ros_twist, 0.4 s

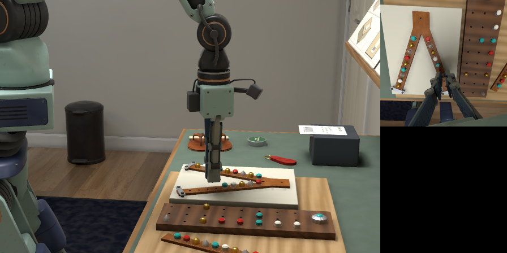R 409 -215 79, 0 -1 -100, -3 -100 1, 11. Base. Camera 119 -1340 498, 20 94 -27, 98 -21 0

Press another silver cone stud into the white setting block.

twist: {linear: {x: 0.019, y: 0.015, z: -0.004}, angular: {x: -0.01, y: -0.01, z: 0.12}}
gripper: {position: 0.000}
cmd_vel: {linear: {x: 0.000, y: 0.000}, angular: {z: 0.000}}
